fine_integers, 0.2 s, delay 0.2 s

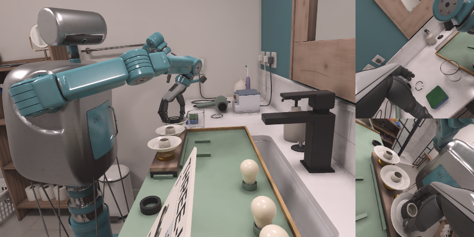R 425 53 110, 1 0 -100, -85 -53 0, 46, tips 15 16 124, 24 76 125, 6 77 125. L 428 333 227, 0 0 -100, -100 0 0, 96, tips 15 12 123, 21 -106 124, 4 -106 125. Base. Camera 567 -836 368, -14 95 -28, 99 11 -9
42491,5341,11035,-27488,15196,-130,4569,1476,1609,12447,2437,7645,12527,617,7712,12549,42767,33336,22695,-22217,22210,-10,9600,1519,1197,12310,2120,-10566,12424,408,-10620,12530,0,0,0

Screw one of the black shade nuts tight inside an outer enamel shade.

42565,5293,10991,-19036,24911,-106,2789,1666,3849,11934,2291,6600,12330,618,6593,12242,42806,33322,22662,-22220,22212,3,9600,1519,1196,12310,2120,-10566,12424,408,-10620,12530,0,0,1
